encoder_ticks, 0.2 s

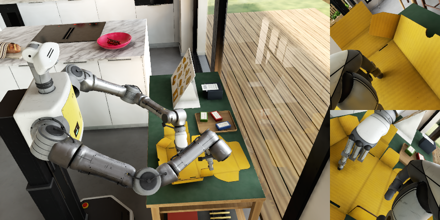R joints 56 26 -38 63 83 -78 -57, 730 -106 924, 0 0 -100, 1 100 0, 16, tips 16 28 122, 17 74 123, 7 47 80, -11 43 71. L joints 43 31 -52 90 75 -62 -40, 606 46 834, 1 -1 -100, -1 100 -1, 72, tips 9 10 133, 17 -110 135, 7 -47 81, -11 -44 71. Torso joints 807. Base. Camera 469 -966 1967, 5 79 -61, 99 -11 -5
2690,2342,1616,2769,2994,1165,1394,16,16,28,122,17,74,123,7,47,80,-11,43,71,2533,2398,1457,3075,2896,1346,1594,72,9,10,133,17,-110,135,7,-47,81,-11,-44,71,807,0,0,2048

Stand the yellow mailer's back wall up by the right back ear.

2691,2342,1615,2767,2992,1168,1393,17,15,27,122,18,74,123,7,47,80,-11,44,71,2531,2391,1449,3054,2903,1344,1574,58,10,0,136,21,-98,138,7,-47,81,-11,-44,71,806,0,0,2048
